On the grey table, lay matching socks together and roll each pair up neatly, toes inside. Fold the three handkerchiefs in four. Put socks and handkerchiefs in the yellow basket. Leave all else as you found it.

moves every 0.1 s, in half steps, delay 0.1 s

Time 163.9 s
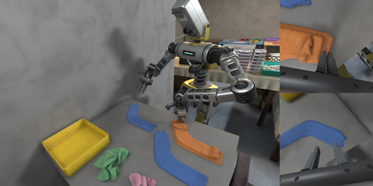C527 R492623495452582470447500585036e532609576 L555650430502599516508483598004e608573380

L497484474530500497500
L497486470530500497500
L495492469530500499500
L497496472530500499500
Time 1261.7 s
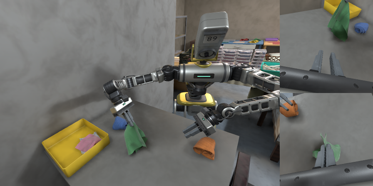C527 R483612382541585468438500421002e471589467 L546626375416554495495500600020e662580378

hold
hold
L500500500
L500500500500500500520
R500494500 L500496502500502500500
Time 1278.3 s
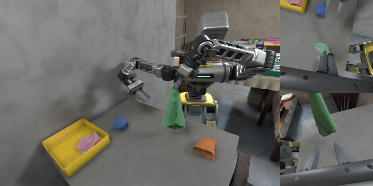C527 R504602425564558449438500422040e486570522 L539570398465590527562500578002e626545392

R500542502493500493500 L504494502
R500542504493500493500 L502496502498500498500
R502532504495500493500 L502498502
R500520500
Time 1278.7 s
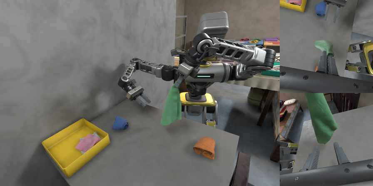C527 R504611426567551447438500422040e486571523 L540569398466590526562500578002e626544392

R500510500
R500502500500500500500
hold
hold
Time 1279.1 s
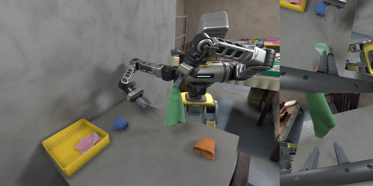C527 R504612426568550446438500422040e486572523 L540569398466590526562500578002e626544392

hold
hold
hold
hold
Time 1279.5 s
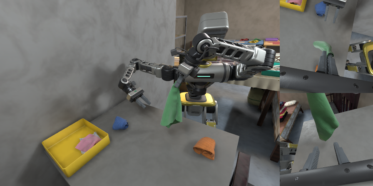C527 R504612426568550446438500422040e486572523 L540569398466590526562500578002e626544392

hold
hold
hold
hold
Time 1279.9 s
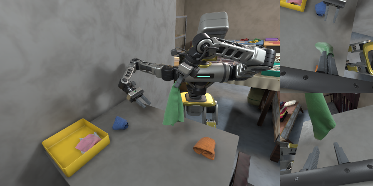C527 R504612426568550446438500422040e486572523 L540569398466590526562500578002e626544392

hold
hold
hold
hold
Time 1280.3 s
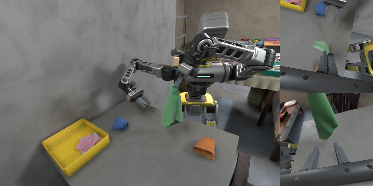C527 R504612426568550446438500422040e486572523 L540569398466590526562500578002e626544392

hold
hold
hold
hold
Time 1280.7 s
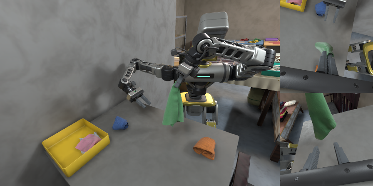C527 R504612426568550446438500422040e486572523 L540569398466590526562500578002e626544392

hold
hold
hold
hold
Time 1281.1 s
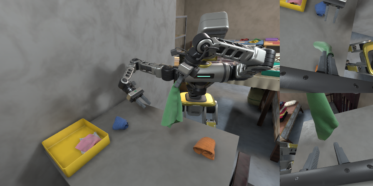C527 R504612426568550446438500422040e486572523 L540569398466590526562500578002e626544392

hold
hold
hold
hold
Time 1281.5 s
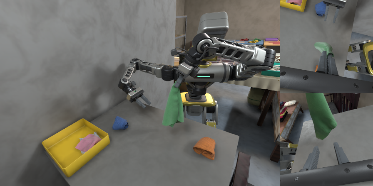C527 R504612426568550446438500422040e486572523 L540569398466590526562500578002e626544392

hold
hold
hold
hold
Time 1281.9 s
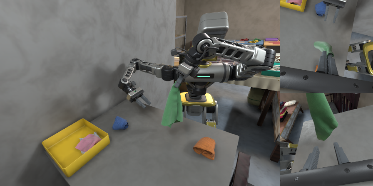C527 R504612426568550446438500422040e486572523 L540569398466590526562500578002e626544392

hold
hold
hold
hold
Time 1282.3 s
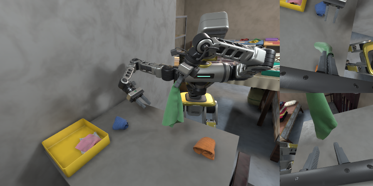C527 R504612426568550446438500422040e486572523 L540569398466590526562500578002e626544392

hold
hold
hold
hold
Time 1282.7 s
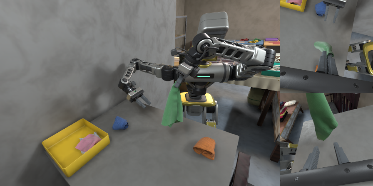C527 R504612426568550446438500422040e486572523 L540569398466590526562500578002e626544392

hold
hold
hold
hold
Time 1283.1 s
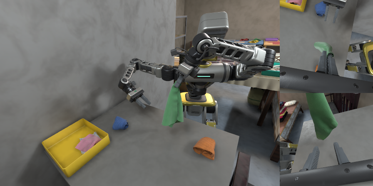C527 R504612426568550446438500422040e486572523 L540569398466590526562500578002e626544392

hold
hold
hold
hold
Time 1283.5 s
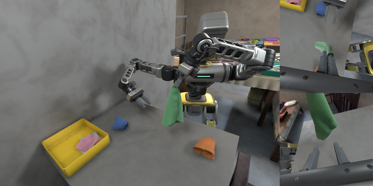C527 R504612426568550446438500422040e486572523 L540569398466590526562500578002e626544392

hold
hold
hold
hold
hold
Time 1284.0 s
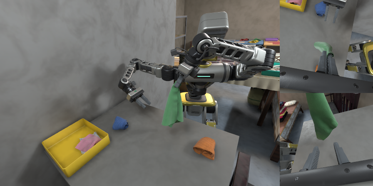C527 R504612426568550446438500422040e486572523 L540569398466590526562500578002e626544392

hold
hold
hold
hold
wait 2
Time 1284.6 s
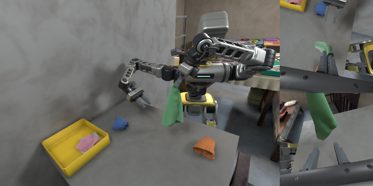C527 R504612426568550446438500422040e486572523 L540569398466590526562500578002e626544392

hold
hold
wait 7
L500500500500496500500e504490504
L500500500500490498500
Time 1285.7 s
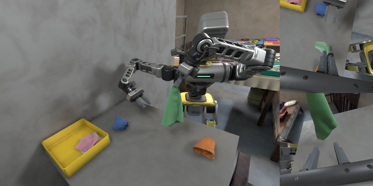C527 R504612426568550446438500422040e486572523 L540569398466590526562500578002e626544392

L502500500498480496500
L504500500498472496500
L504500500498468496500
L504500498498468496500
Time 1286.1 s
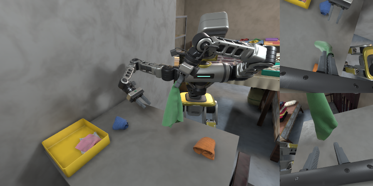C527 R504612426568550446438500422040e486572523 L540570398466591522553500585002e628541393

L504502498499468494500
L504502500499468494500
L502500502499468494500e506476517
L502500500498466496500
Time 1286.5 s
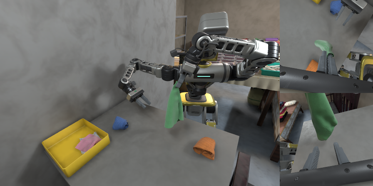C527 R504612426568550446438500422040e486572523 L541570398465593512529499596002e630537395

L502500500498468496500
L504500498499468494500
L504502500501468494500
L504502502501468494500
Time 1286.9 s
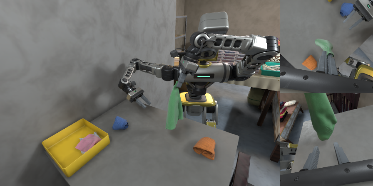C527 R504612426568551446438500422040e486572523 L541570398467594502505499600002e630533399

L502502500501468494500e494480522
L502500500501468492500
L502500500503468492500
L502500500505470492500
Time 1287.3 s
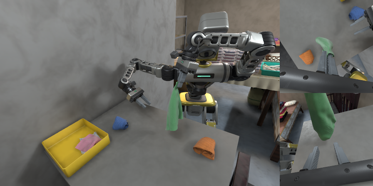C527 R504612426568550446438500422040e486572523 L542570398471596496484499599002e629529403

L504500500505470492500
L504500500505468492500
L502502500505468492500
L502500500505470492500e482494520
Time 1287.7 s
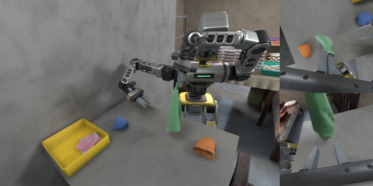C527 R504612426568551446438500422040e486572523 L543570399479597493458498591002e626527406

L502500500505470490500
L502500500505468490500
L502502500503468492500
L502500500503470492500
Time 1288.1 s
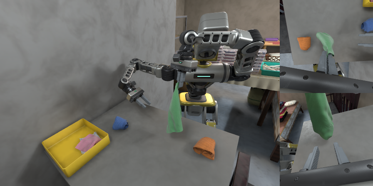C527 R504612426568550446438500422040e486572523 L543570399487599492438498579002e621527410

L502500500505470492500
L502500500505470492500e482512498
L502502500504480496500
hold
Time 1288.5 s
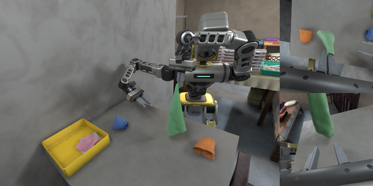C527 R504612426568550446438500422040e486572523 L544570399494600493422500563002e617528411

L500500500500500500500
hold
hold
hold
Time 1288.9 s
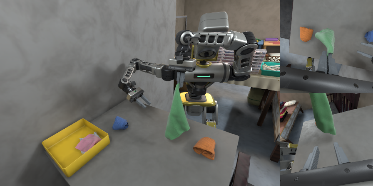C527 R504612426568550446438500422040e486572523 L544571399495600494420500560002e617529411

hold
hold
hold
hold
